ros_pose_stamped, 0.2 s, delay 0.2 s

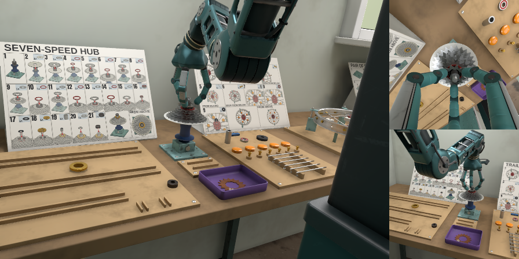R 563 -161 154, 0 -6 -100, -98 -22 1, 35, tips 0 -24 151, 23 13 152, -23 14 152. Base. Camera -198 317 367, 79 -53 -32, -52 -84 11
pose: {position: {x: 0.5628, y: -0.1613, z: 0.1537}, orientation: {x: 0.780, y: -0.625, z: 0.018, w: 0.021}}
gripper: {position: 0.0354}
thumb: {thumb_x: 0.0000, thumb_y: -0.0242, thumb_z: 0.1513}
index: {index_x: 0.0232, index_y: 0.0134, index_z: 0.1520}
middle: {middle_x: -0.0234, middle_y: 0.0135, middle_z: 0.1521}
base: {forward: 0.0000, left: 0.0000, turn_left: 0.000}

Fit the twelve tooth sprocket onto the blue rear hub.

pose: {position: {x: 0.5638, y: -0.1649, z: 0.1465}, orientation: {x: 0.783, y: -0.622, z: 0.018, w: 0.021}}
gripper: {position: 0.0204}
thumb: {thumb_x: 0.0000, thumb_y: -0.0168, thumb_z: 0.1485}
index: {index_x: 0.0107, index_y: 0.0059, index_z: 0.1464}
middle: {middle_x: -0.0110, middle_y: 0.0066, middle_z: 0.1468}
